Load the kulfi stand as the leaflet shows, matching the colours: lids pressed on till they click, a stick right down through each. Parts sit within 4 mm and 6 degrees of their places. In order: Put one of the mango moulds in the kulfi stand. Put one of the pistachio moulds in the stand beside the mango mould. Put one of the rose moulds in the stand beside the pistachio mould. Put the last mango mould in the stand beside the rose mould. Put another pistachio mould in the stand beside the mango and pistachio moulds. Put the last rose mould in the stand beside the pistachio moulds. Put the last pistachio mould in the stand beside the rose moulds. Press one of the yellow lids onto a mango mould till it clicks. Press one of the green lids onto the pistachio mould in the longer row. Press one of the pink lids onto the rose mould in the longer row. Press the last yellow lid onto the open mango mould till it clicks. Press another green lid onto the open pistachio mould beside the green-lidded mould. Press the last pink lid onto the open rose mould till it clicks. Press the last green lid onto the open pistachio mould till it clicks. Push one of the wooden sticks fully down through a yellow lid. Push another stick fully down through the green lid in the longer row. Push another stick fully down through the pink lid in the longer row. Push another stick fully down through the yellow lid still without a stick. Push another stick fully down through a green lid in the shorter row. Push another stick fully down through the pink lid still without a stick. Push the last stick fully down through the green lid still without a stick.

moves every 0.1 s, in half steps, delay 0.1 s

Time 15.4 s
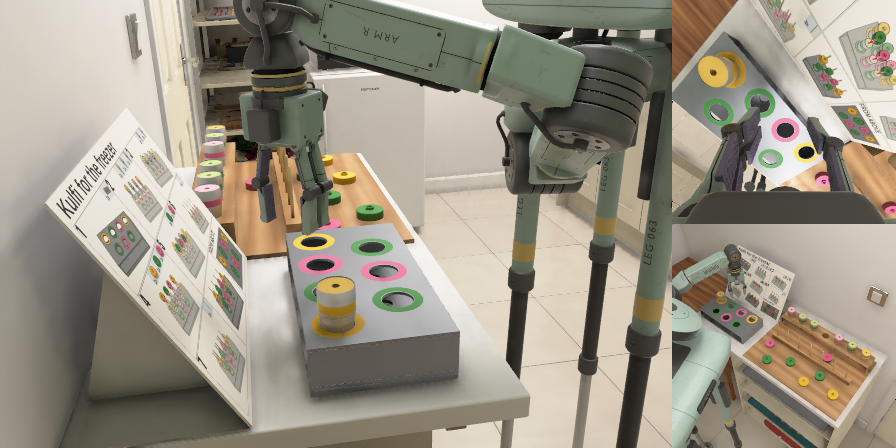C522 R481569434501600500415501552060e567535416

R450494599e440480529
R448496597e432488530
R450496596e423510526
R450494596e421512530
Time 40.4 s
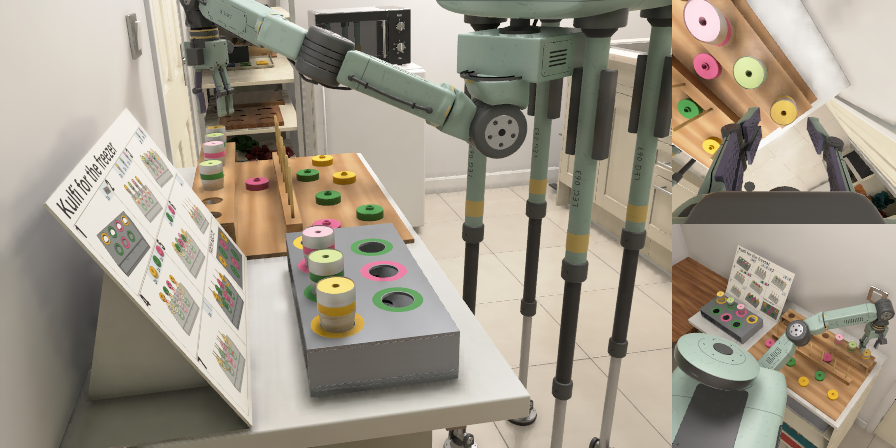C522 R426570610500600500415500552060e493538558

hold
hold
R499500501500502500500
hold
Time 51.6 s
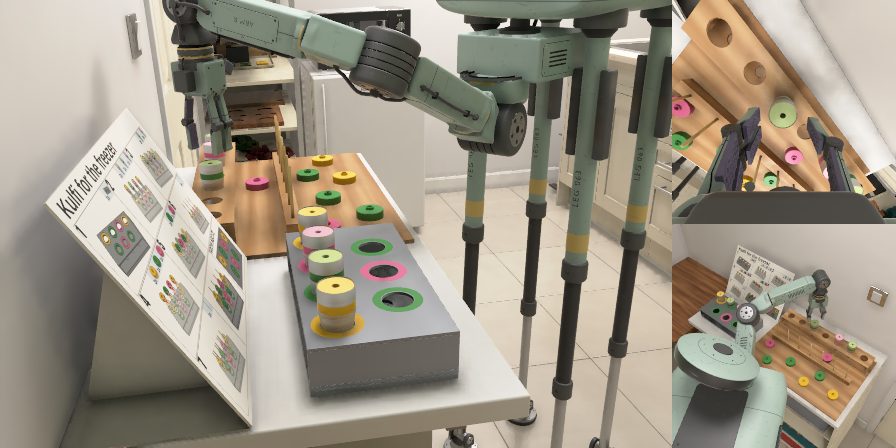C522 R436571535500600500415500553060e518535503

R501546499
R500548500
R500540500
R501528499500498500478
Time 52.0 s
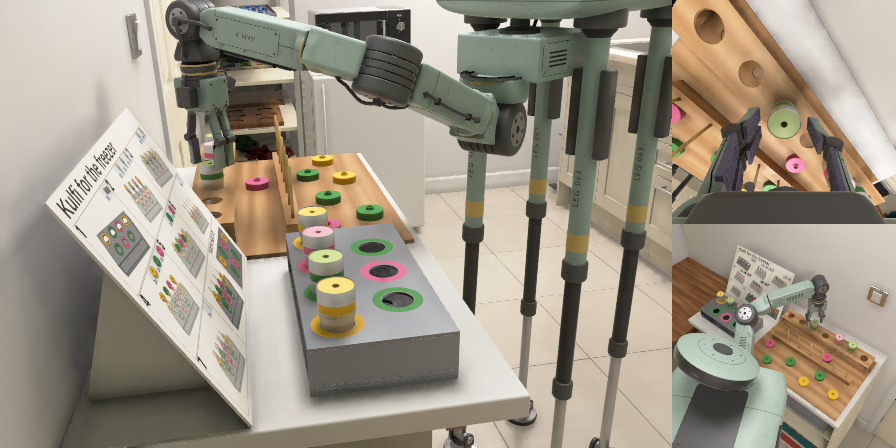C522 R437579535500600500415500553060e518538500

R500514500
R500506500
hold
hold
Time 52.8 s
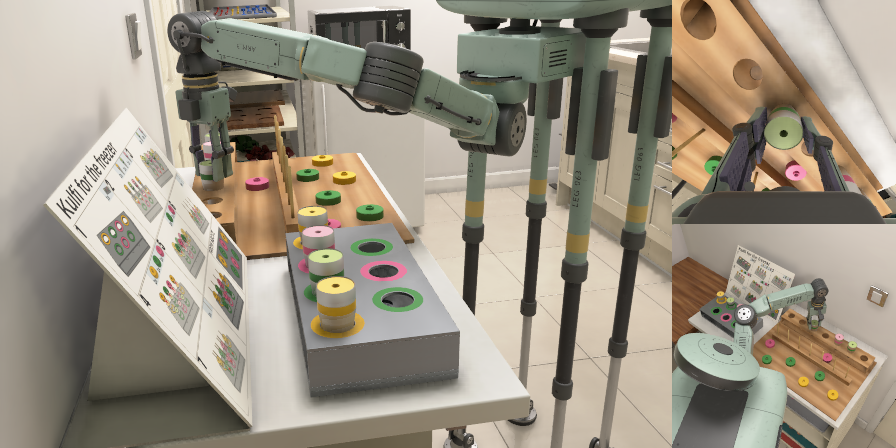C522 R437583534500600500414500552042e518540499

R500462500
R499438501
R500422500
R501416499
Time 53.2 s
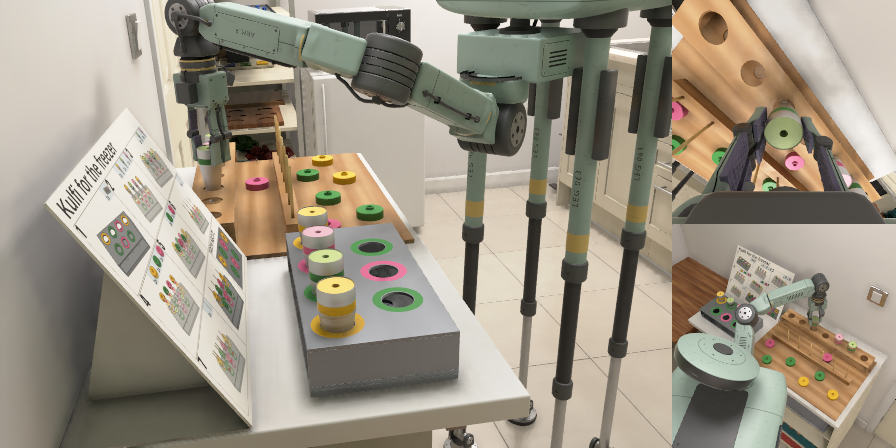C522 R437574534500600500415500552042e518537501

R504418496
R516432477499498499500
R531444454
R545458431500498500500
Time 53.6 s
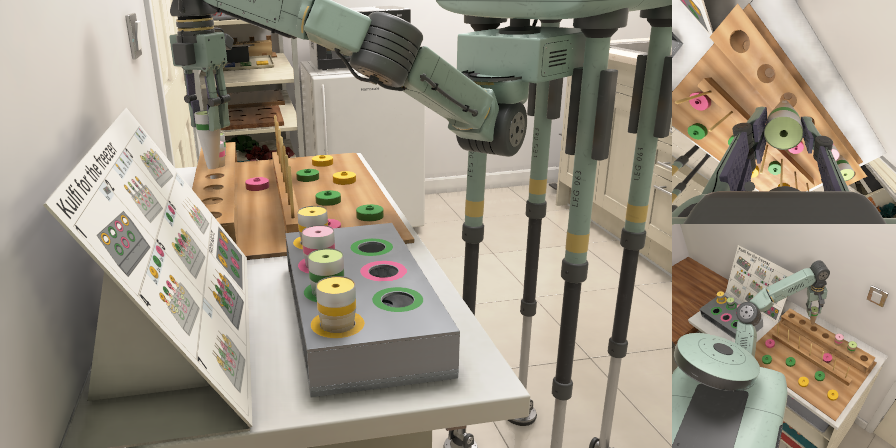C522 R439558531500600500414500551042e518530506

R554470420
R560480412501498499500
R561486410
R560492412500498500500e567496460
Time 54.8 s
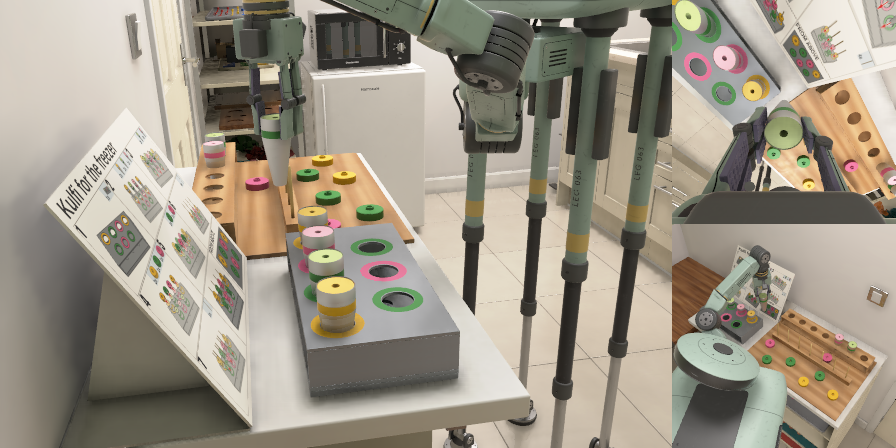C522 R477551475500600500412499548042e556530484

R561500410e544500492
R560500412500498500500e540496496
R561502410e535496497
R561502410e528500498
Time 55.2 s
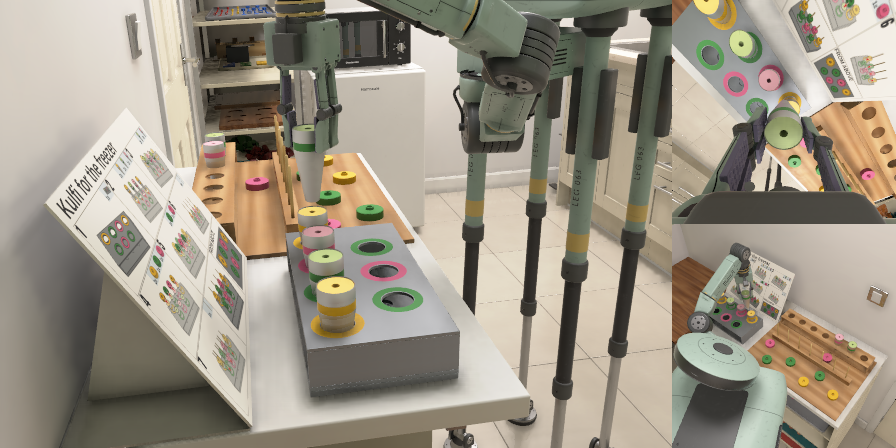C522 R490551456500600501412500547042e565531482

R561502410499498499500e518500499
R560504412e513502499
R560508412e509504497
R555510416499498501500
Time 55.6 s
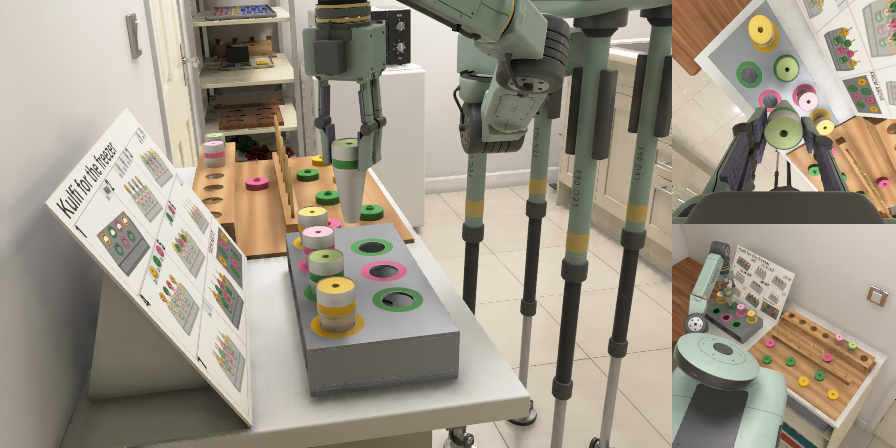C522 R503552436500600501411500546042e569531481

R552512421
R542518436
R531524452499498499500
R517534474
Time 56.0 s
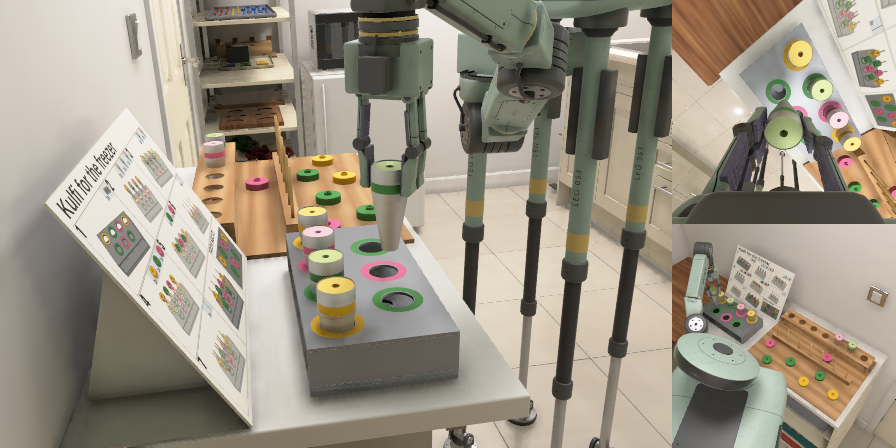C522 R513555421499600501411499545042e569534480

R506542489
R501542499
R500536500
R499524501
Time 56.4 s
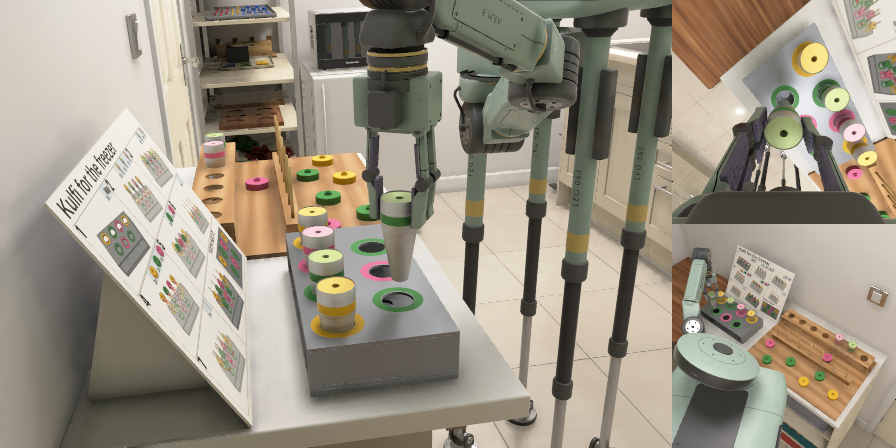C522 R515564419500600500411500545042e572537478

R499514501
hold
hold
hold
R499508499
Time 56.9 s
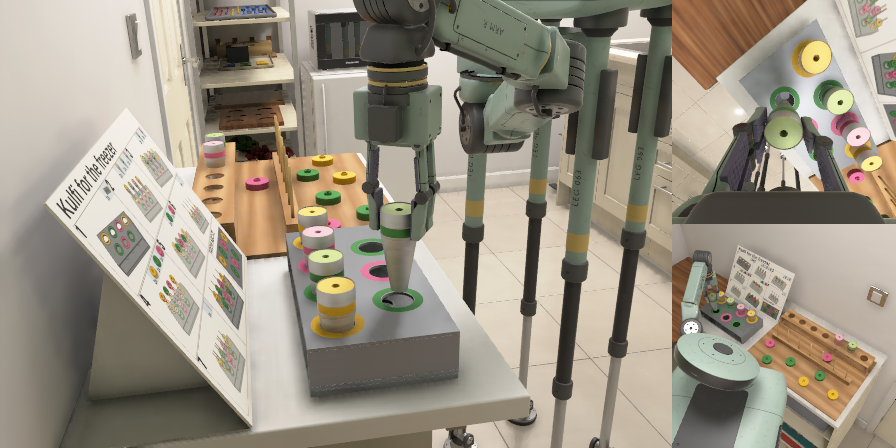C522 R515567419500600500411500545042e574539477

R497516500499500499500
R497520500
R497520500
R500524500499500501500
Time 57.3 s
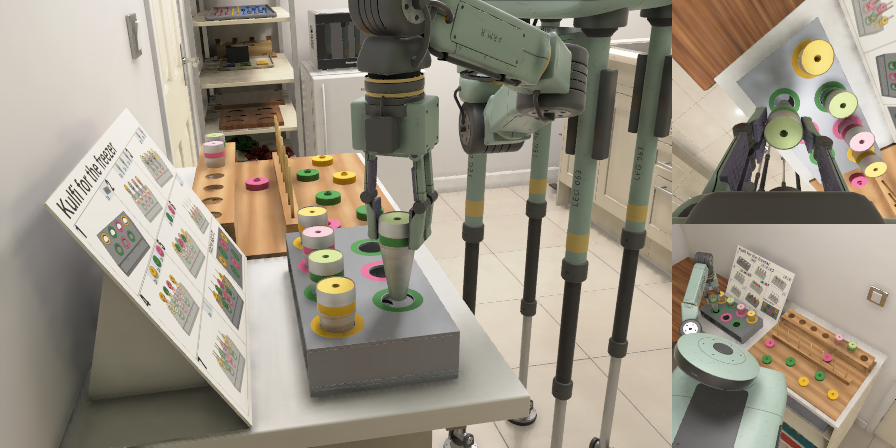C522 R514570419501600500411501545042e575540477

R500532500
R500540500
R500544500
R500538500
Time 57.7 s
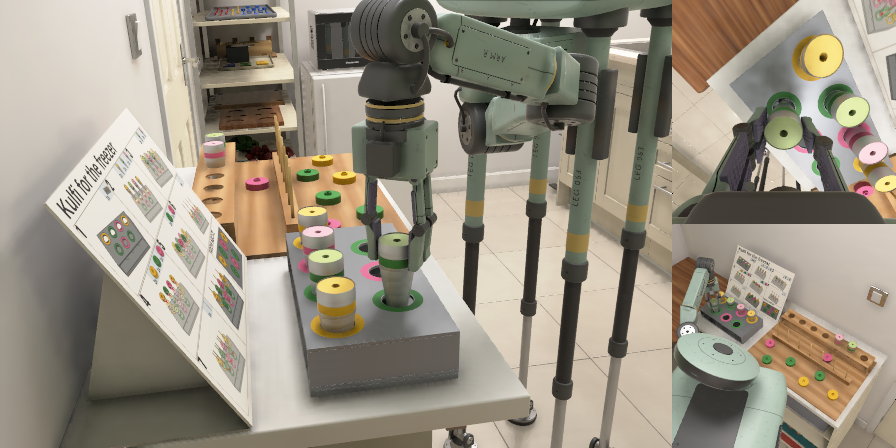C522 R514577419500600499411501545042e578544476

R500528500
R500518500
R501514499
hold
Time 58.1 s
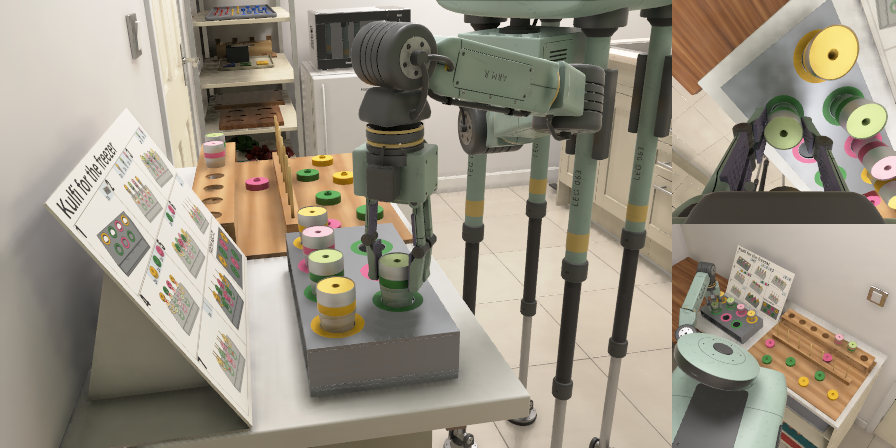C522 R514583418500600499411501545042e581547475

hold
hold
R500500500500500500517
hold
hold
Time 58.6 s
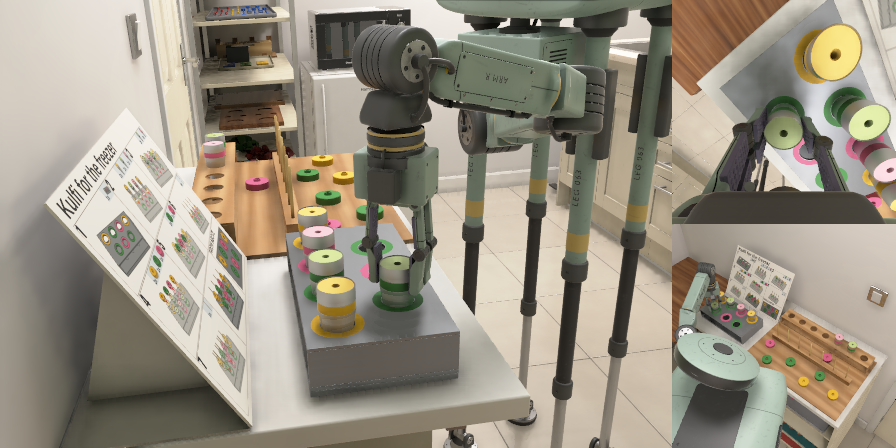C522 R514584418500600499411500545043e581547474

hold
hold
hold
hold
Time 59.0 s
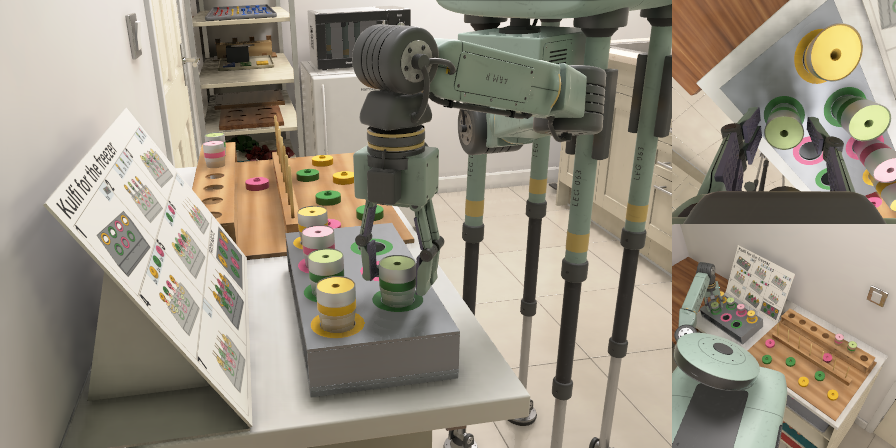C522 R514584418500600499411500545060e581547474

hold
R499482501
R499464501
R497456506
R495458513
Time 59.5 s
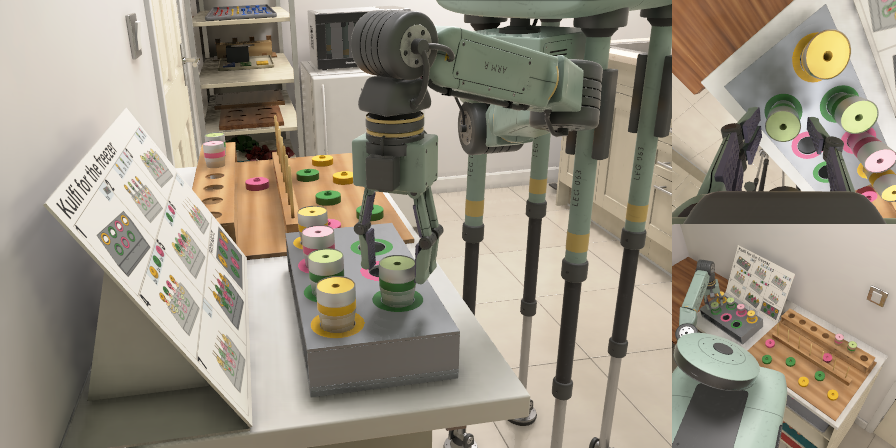C522 R514579419500600499411500545060e580546475

R482464533
R470470556500502500500
R456476579
R450482590
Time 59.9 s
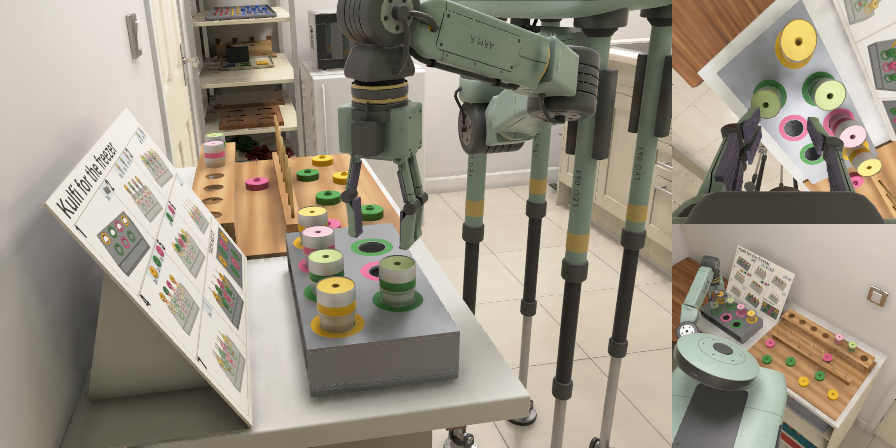C522 R509571427500600499411501545060e579542476

R447486599501502499500
R448488597
R446490597e483482508
R444492598e478480509
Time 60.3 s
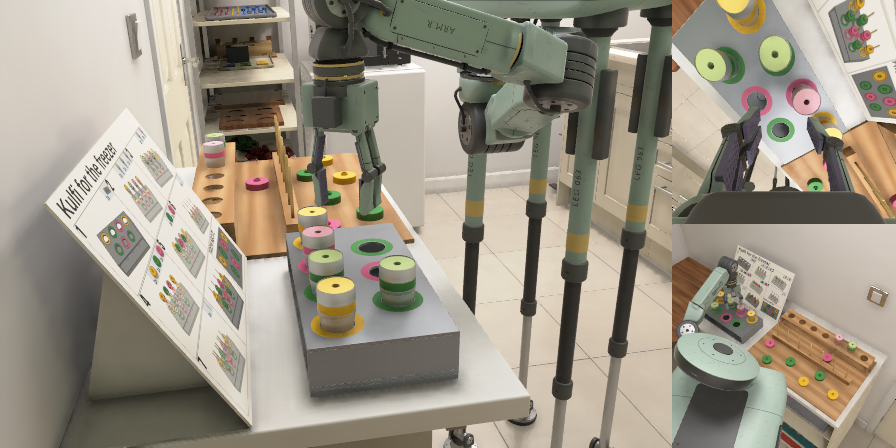C522 R498568448501600499411501546060e578538478

R445492600501502501500
R447492599
R445494600503502500500
R444494601
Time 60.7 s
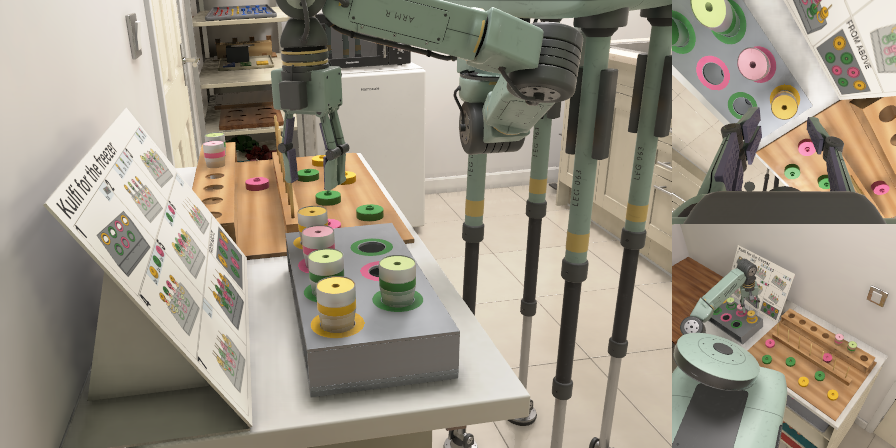C522 R487567469500600499412501547060e573534480

R445494600
R447494599501502501500
R445494600
R446494597500502500500e433502513
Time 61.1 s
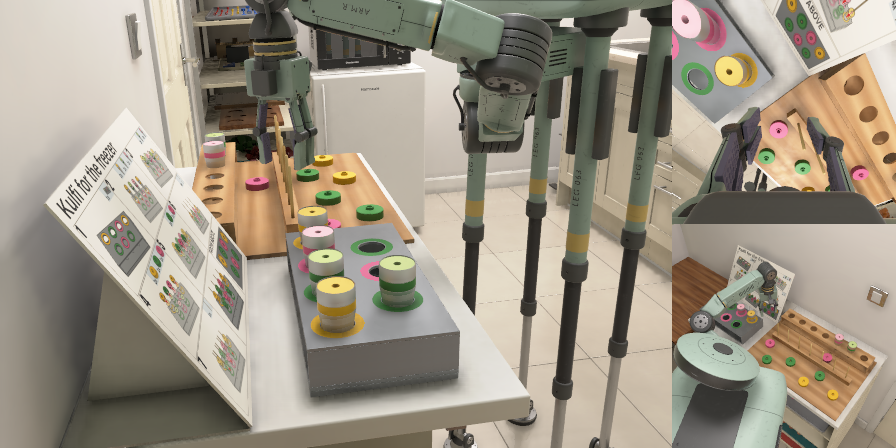C522 R475566491500600499412501548060e562531482

R444494598500502500500e427506516
R446494597501502501500
R448494597501502501500
R447494599
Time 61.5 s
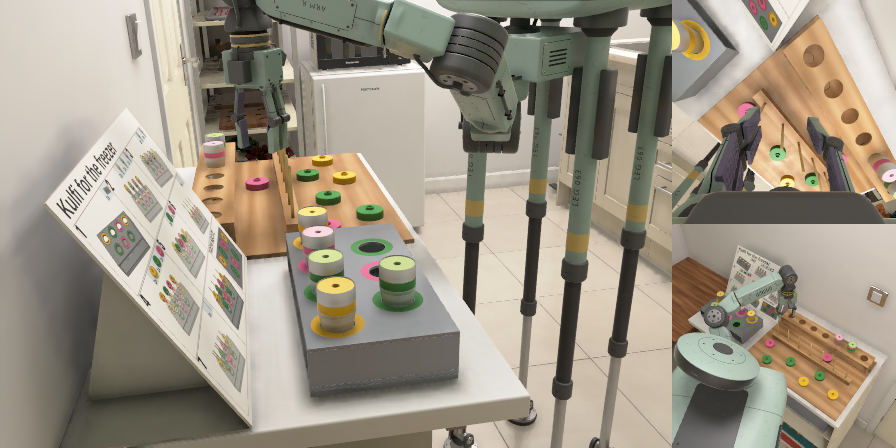C522 R463564512500600499413501549060e547531486

R447494599500502500500e422502540
R445494600e416512542
R445494600501502501500
R447496599
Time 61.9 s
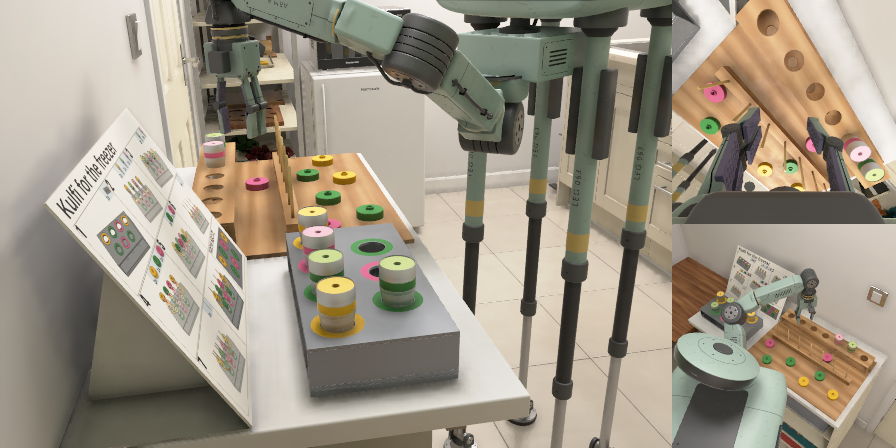C522 R452563534501600499413501550059e531531495

R447496599
R445498600
R446500597501502501500
R449502592
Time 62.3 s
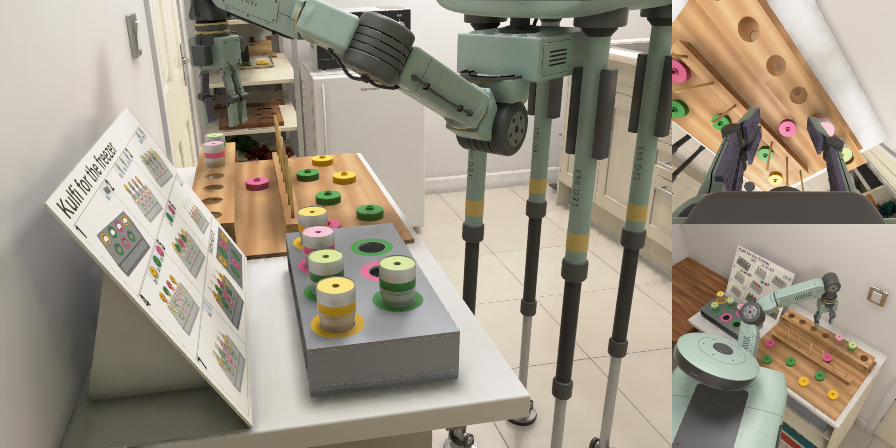C522 R440562555501600500414501551060e515530509

R458504578500502503500
R465508562
R477514537
R487524521500502500500
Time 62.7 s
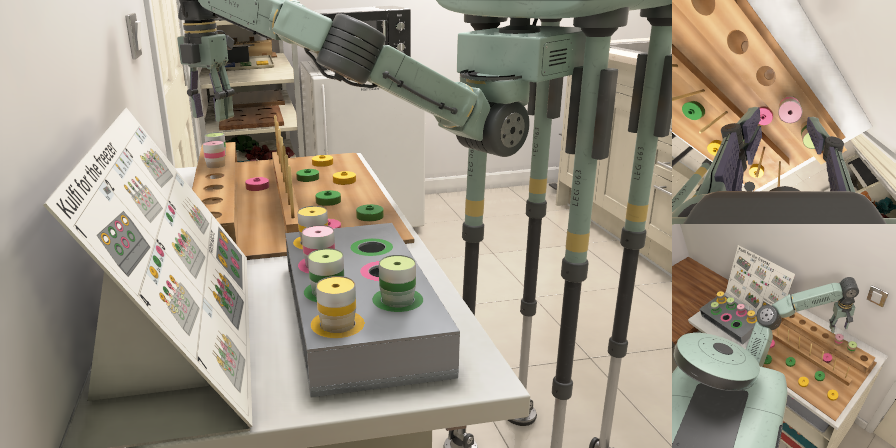C522 R432563570500600500414500552060e505531524

R494532508
R498534504
R501524499
R501514499
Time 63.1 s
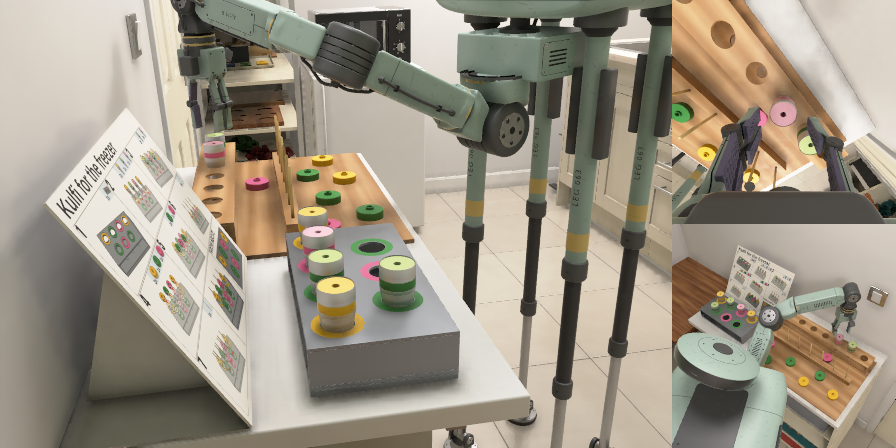C522 R431570572500600499415501552060e503534525

hold
R500502500
hold
hold
R500514500
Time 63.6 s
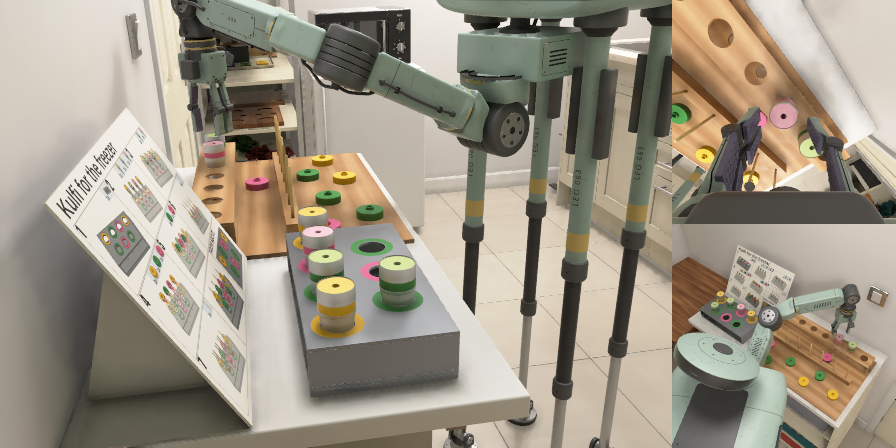C522 R431571572500600500415500552060e503535523

R503530500
R501544499
R500548500
R500540500
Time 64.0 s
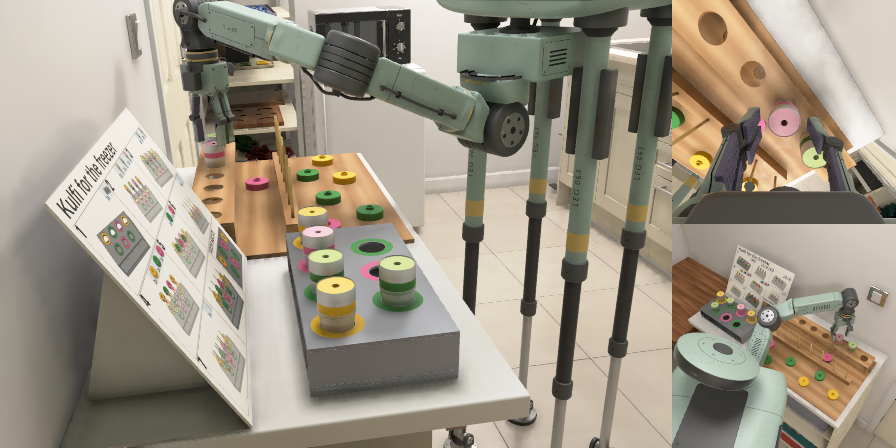C522 R431578572500600500415500552060e503537521

R500526500501500501478
R500514500
hold
R499502501
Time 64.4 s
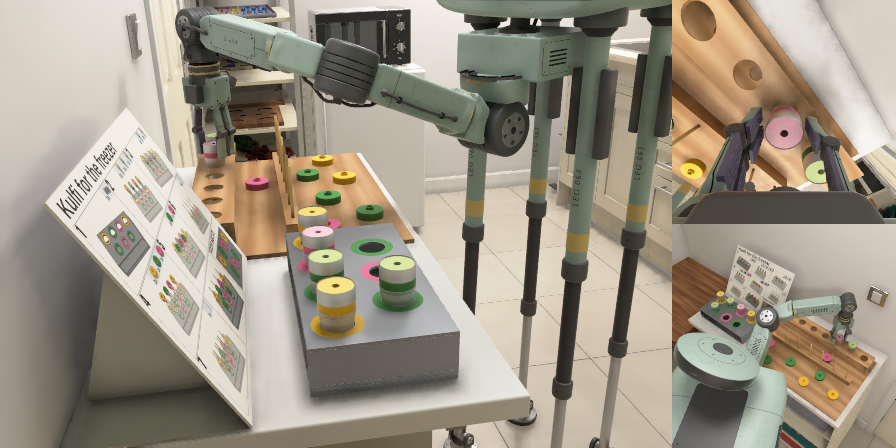C522 R431583572500600500415500552051e502540519

hold
R500500500
hold
hold
hold
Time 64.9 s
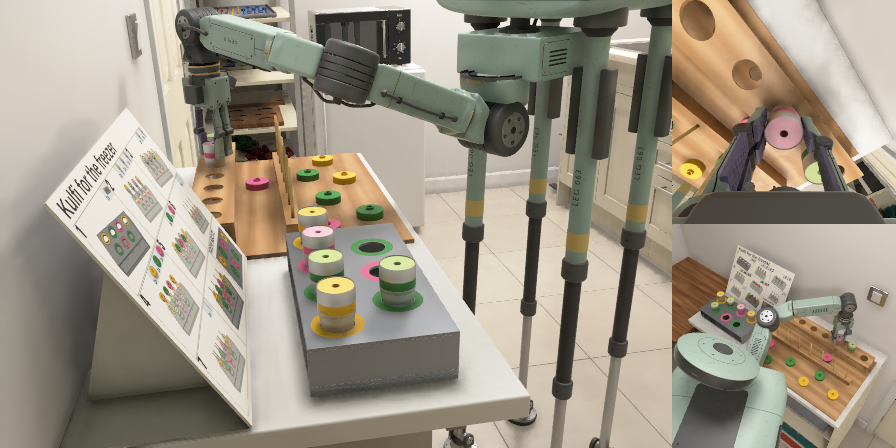C522 R431583572500600500415500552043e502540519

R500482500
R500462500
R501438501
R501424499
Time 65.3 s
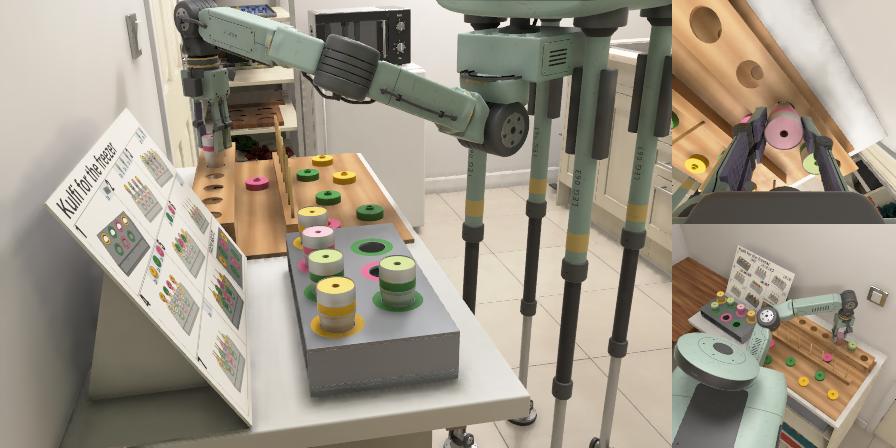C522 R431578572500600500415500552043e503538520

R502420496
R503426489
R514440462
R524452434
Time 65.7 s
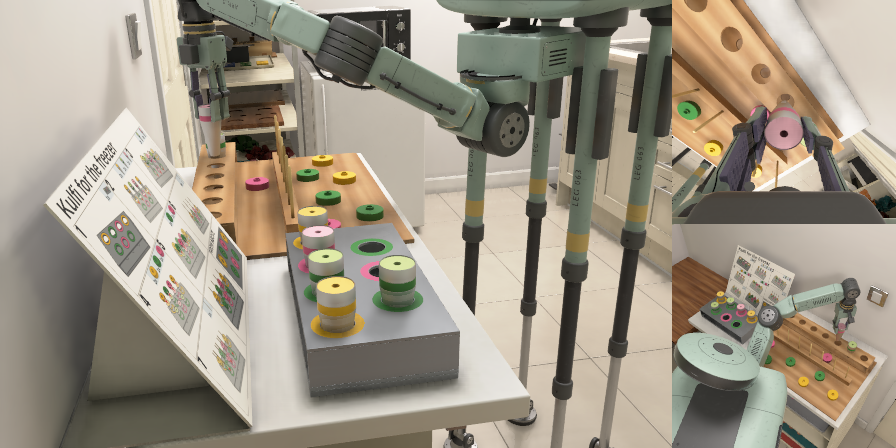C522 R432562570500600500415500552043e504532525

R531464411
R536476401
R539486398e553490440
R538490397e554492444
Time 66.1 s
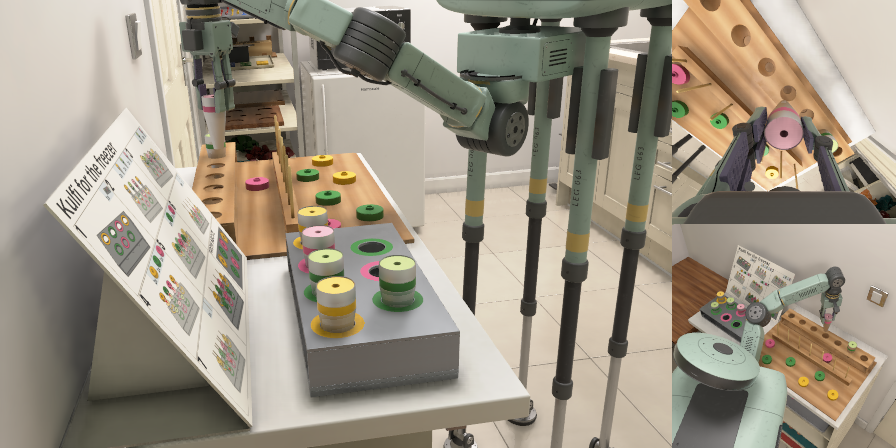C522 R439555551499600500415499552043e512529515

R536492398
R539496398
R542498395
R542498398
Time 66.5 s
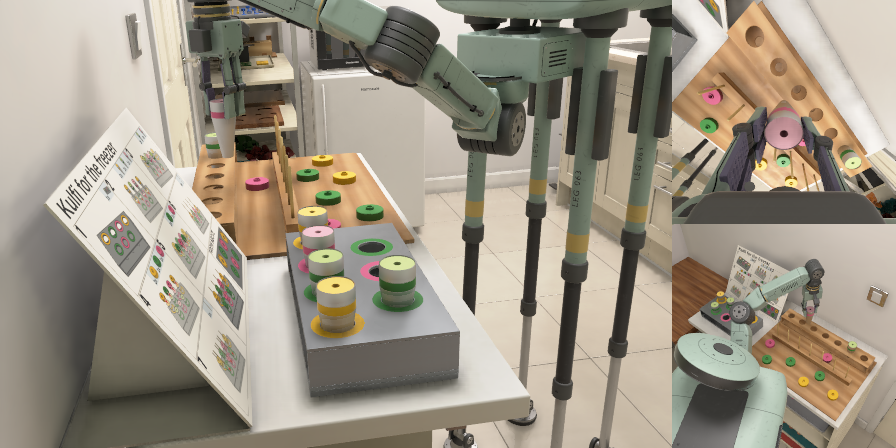C522 R447554529499600500415499552043e524528502

R545496398
R547498404
R551498406
R553498404
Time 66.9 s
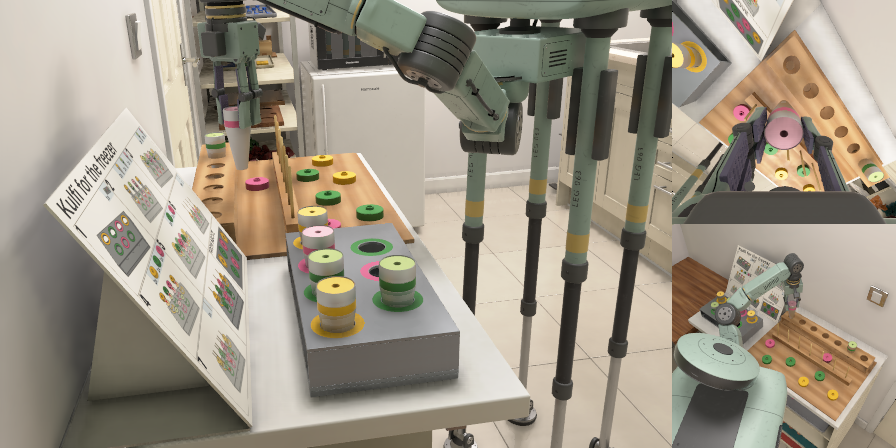C522 R457553508499600500415499552043e536530492

R557496406
R560496409
R563498409
R564498410
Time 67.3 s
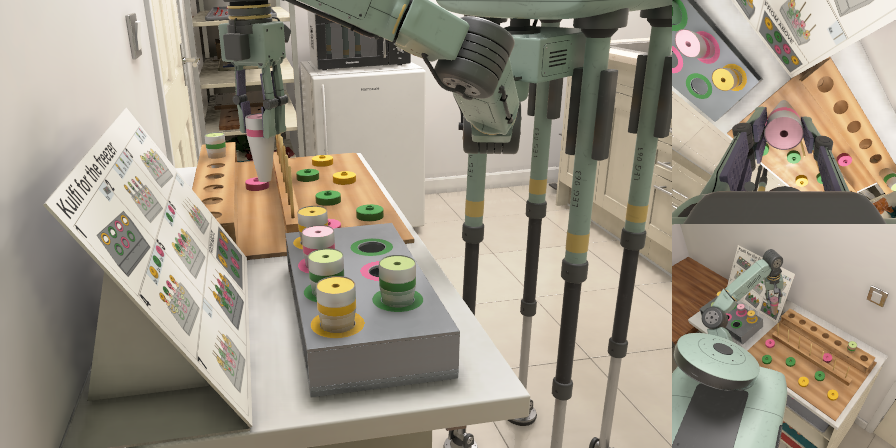C522 R469553488499600500415499552043e549532485

R567498413e560500485
R571496415e561494489
R572496416e558494492
R571498418e555496495
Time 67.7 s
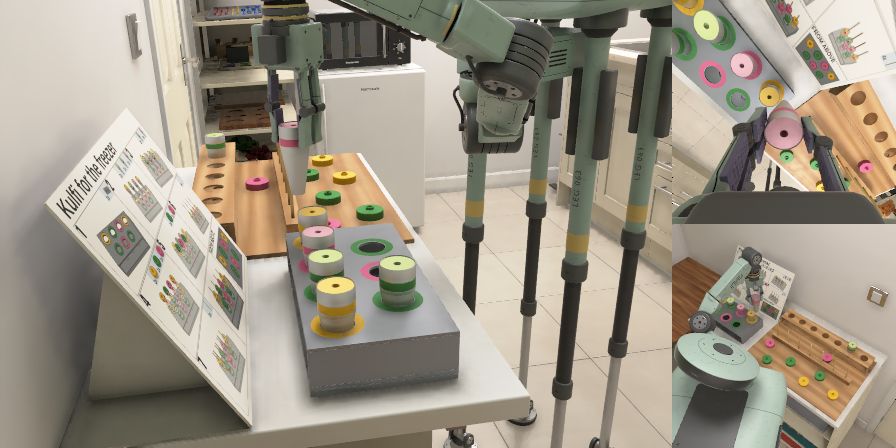C522 R484552469499600500415499552043e562533481

R574502418e554498496
R572502422e547500497
R569504422e541504497
R568510423e535506497
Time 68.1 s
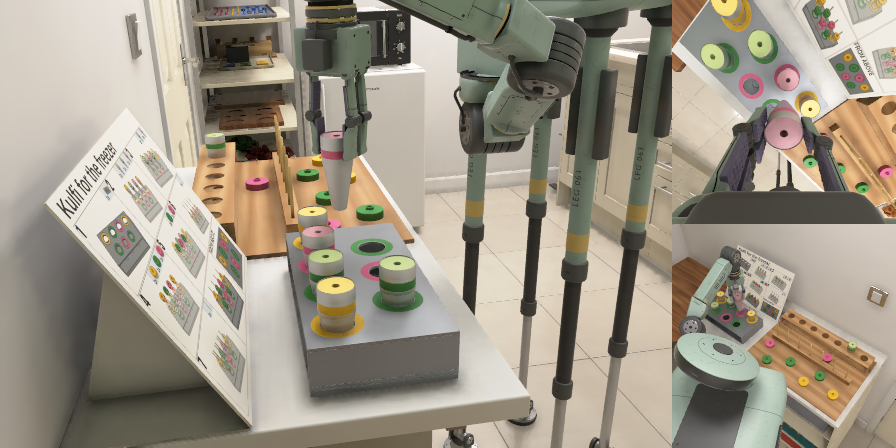C522 R499553451500600500415500552043e574533480

R557516436
R543522452
R524532473
R510544488
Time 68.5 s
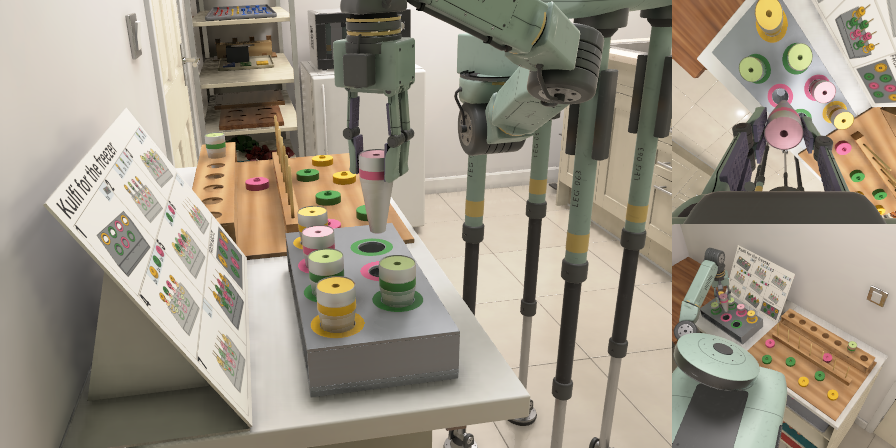C522 R511557439500600500415500552043e580535480

R503544497
R500536500
R500524500
R499514501
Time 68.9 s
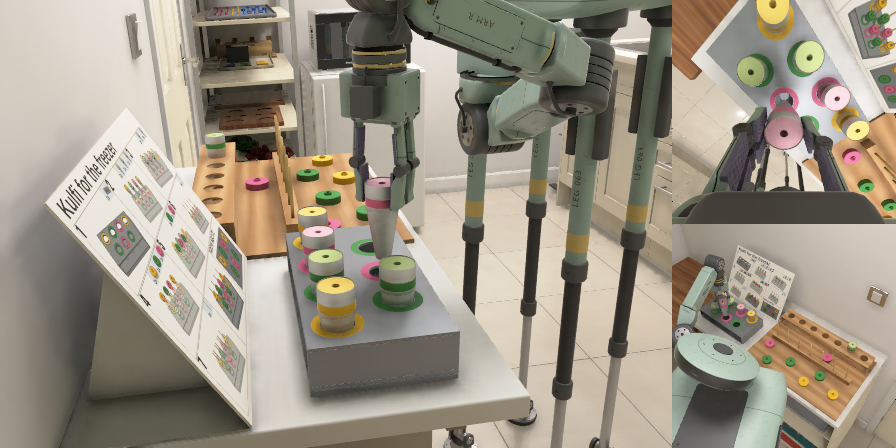C522 R511565438500600500415500552043e584540478

R500506500
hold
hold
hold
R501516501
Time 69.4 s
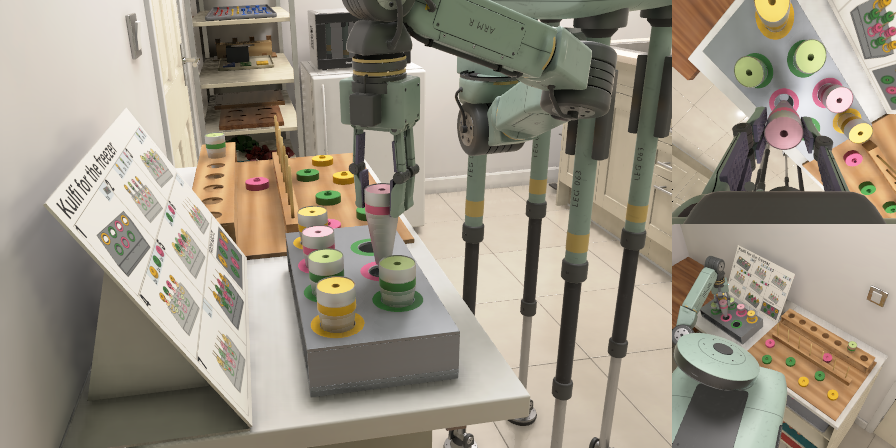C522 R511567438500600500415500552043e585541477

R501536501
R500554500
R500558500
R500552500
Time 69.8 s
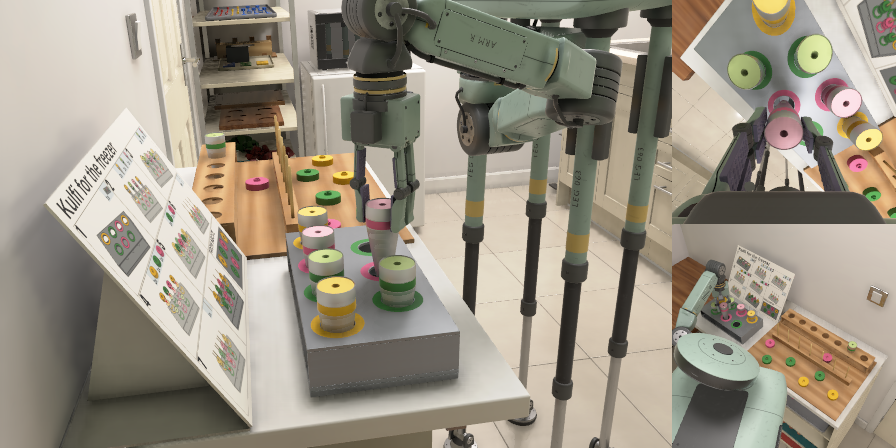C522 R511574438500600500415500552043e587544476

R500540500
R500526500
R500514500
R500506500
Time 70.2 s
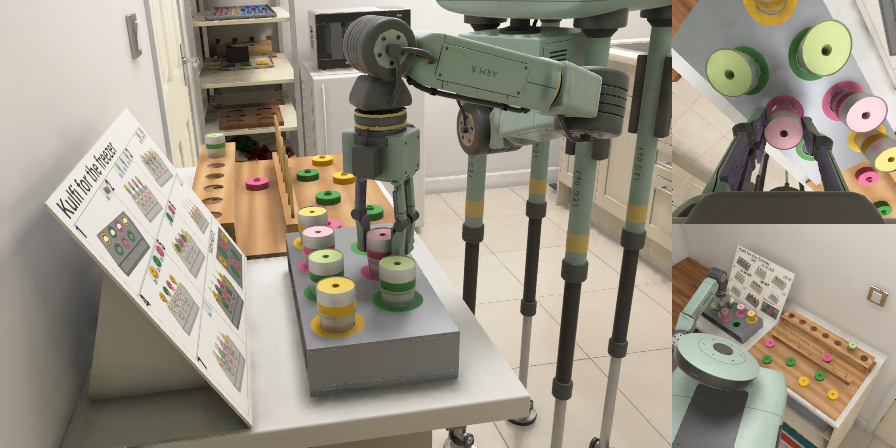C522 R511583438500600500415500552043e589549475

hold
hold
R500502500500500500517
hold
hold
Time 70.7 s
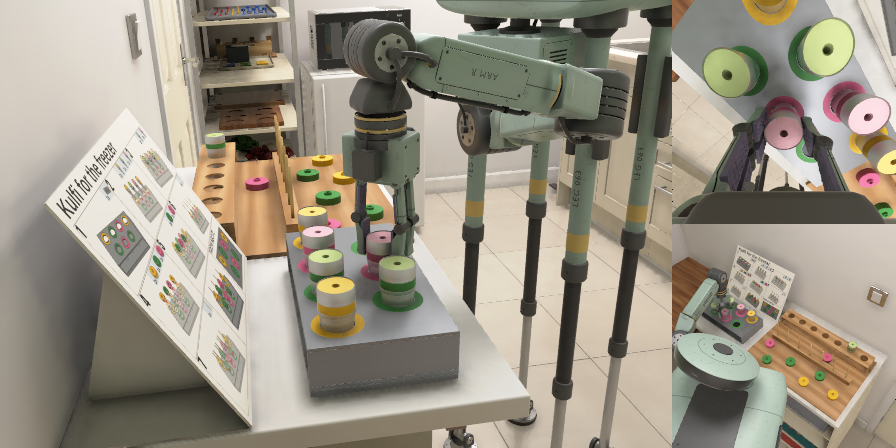C522 R511583438500600500415500552043e590549475

hold
hold
hold
hold
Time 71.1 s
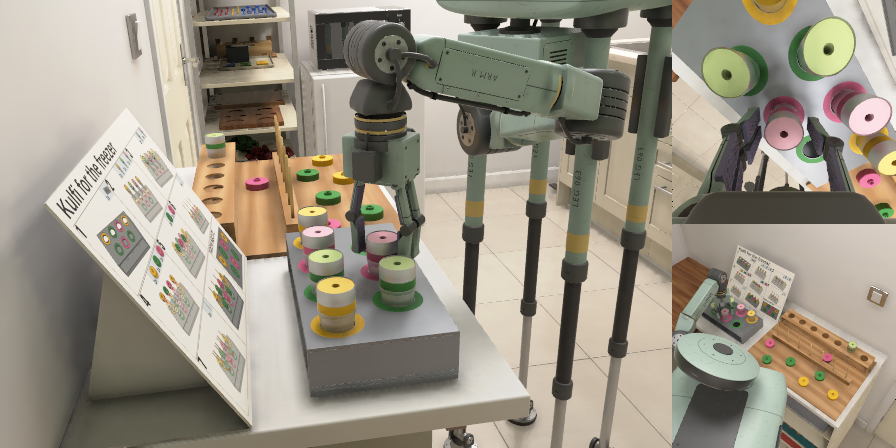C522 R511584438500600500415500552060e590549475

hold
R500482500
R500464500
R498454504
R494458511
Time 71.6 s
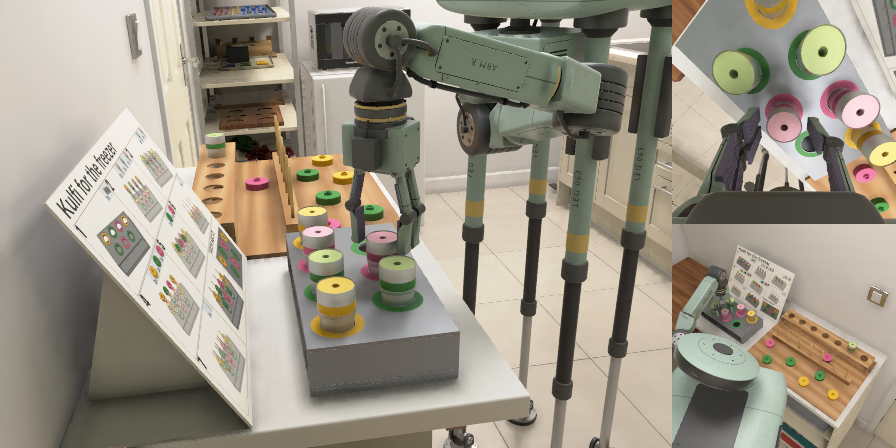C522 R511579438500600500415500552060e589547475

R482464533
R468472557
R458476578
R452482589
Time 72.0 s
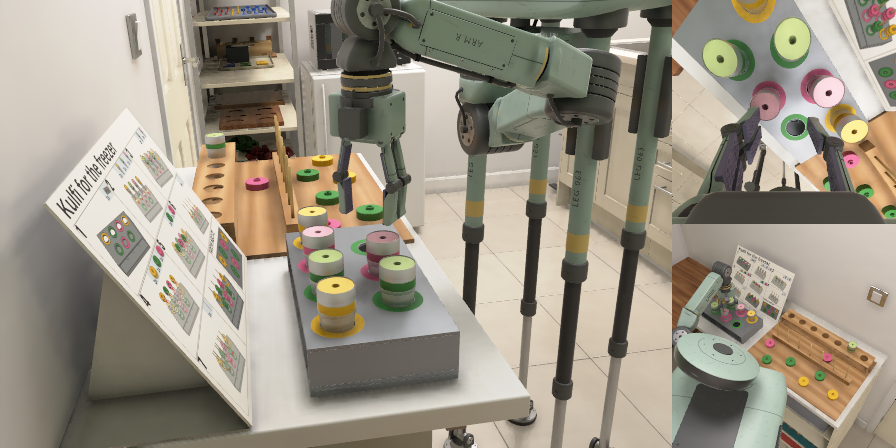C522 R506572447500600499415500552060e586543477

R447486596501500499500
R445488600e466476507
R447490599
R448490597
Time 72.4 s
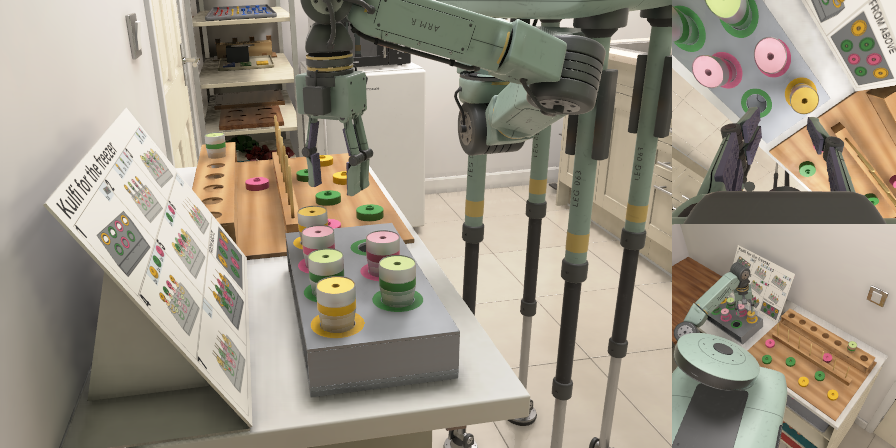C522 R495569468500600499415501552060e580539478

R445492600
R444494598
R444494598
R447494599
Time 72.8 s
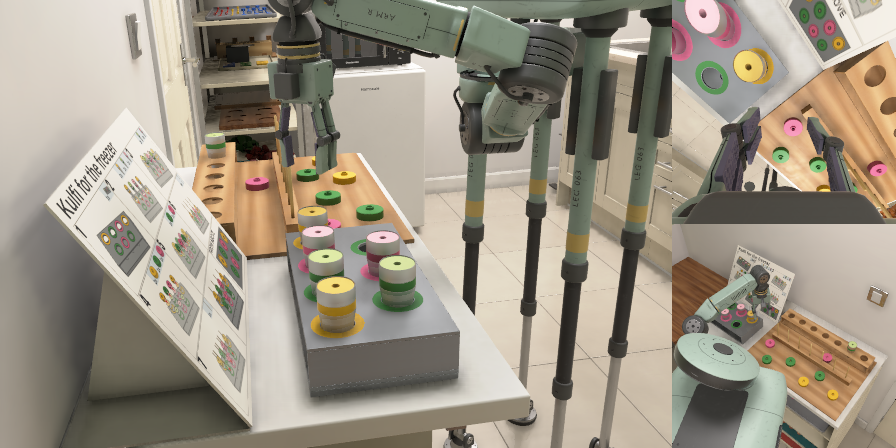C522 R484567489500600500415501552060e570534480

R448494597e441474522
R447494596e433490519
R446492597e422506516
R446494597e421502524
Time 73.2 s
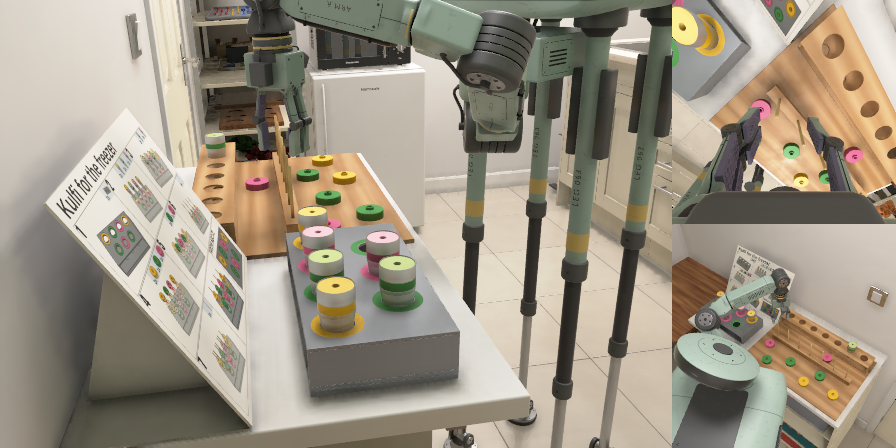C522 R472565510501600500415501552060e556530484

R447494596
R448494597e419500537
R445492600e412512538
R444494598
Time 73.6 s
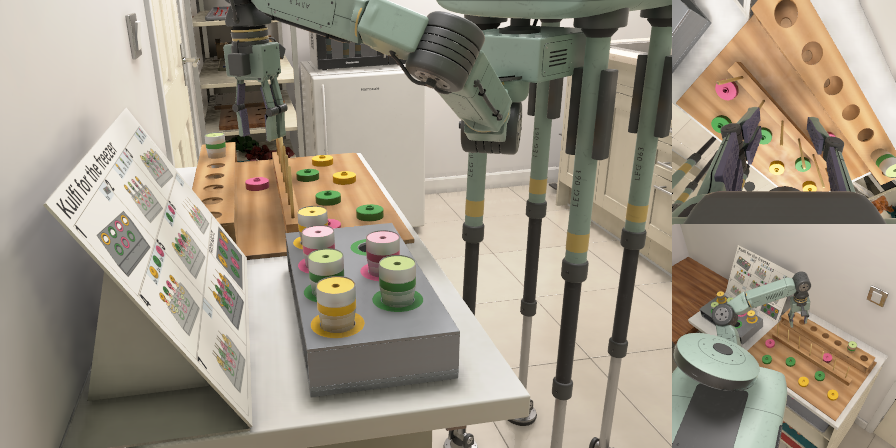C522 R461564531501600500415501552060e539530491

R448494597
R448494600
R447494599
R446496597
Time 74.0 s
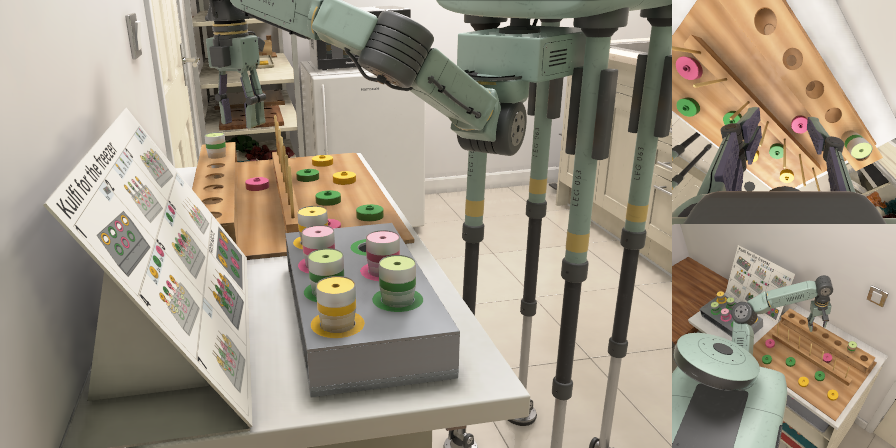C522 R449563552501600500415501552060e522530503

R445496600
R446496597
R446498597
R450502590
